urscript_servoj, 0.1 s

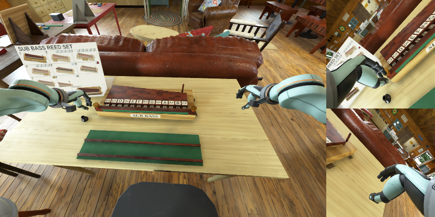R joints 37 82 -24 126 76 -82 78, 492 -309 961, 10 0 -100, 100 0 10, 44, tips 12 11 104, 20 67 105, 6 68 105. L joints 62 106 -66 130 70 -51 77, 451 359 943, 5 0 -100, -100 0 -5, 6, tips 13 -30 105, 20 -48 106, 5 -49 105. Torso joints 216. Base. Camera 156 5 1331, 61 4 -79, 6 -100 -1
servoj([0.6478, 1.4265, -0.4124, 2.2037, 1.3330, -1.4271, 1.3694]) # right
rq_move(117) # right
set_thumb([0.012, 0.011, 0.104]) # right
set_index([0.020, 0.067, 0.105]) # right
set_middle([0.006, 0.068, 0.105]) # right
servoj([1.0775, 1.8568, -1.1439, 2.2766, 1.2172, -0.8911, 1.3403]) # left
rq_move(235) # left
set_thumb([0.013, -0.030, 0.105]) # left
set_index([0.020, -0.048, 0.106]) # left
set_middle([0.005, -0.049, 0.105]) # left
set_torso([0.216])
set_base([0.000, 0.000, 0.0000])

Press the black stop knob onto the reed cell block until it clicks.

rq_move(116) # right
set_index([0.020, 0.068, 0.105]) # right
servoj([1.0281, 1.8813, -1.1701, 2.1996, 1.1973, -0.7956, 1.2809]) # left
rq_move(161) # left
set_thumb([0.013, -0.018, 0.104]) # left
set_index([0.020, -0.060, 0.106]) # left
set_middle([0.006, -0.061, 0.105]) # left
set_base([0.000, 0.000, 0.0001])
